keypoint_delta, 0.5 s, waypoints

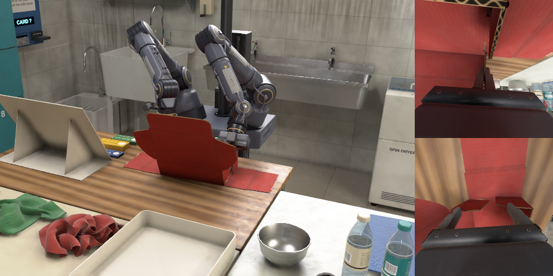R -146 661 1595, -3 100 -9, 33 9 94, 107. L 83 683 1486, -24 72 -65, 94 0 -34, 2. Base. Camera 751, 1 36 93, 100 -2 0

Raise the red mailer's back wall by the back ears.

R500505501496498495499501504 L499503499522499493480499508 B500500500
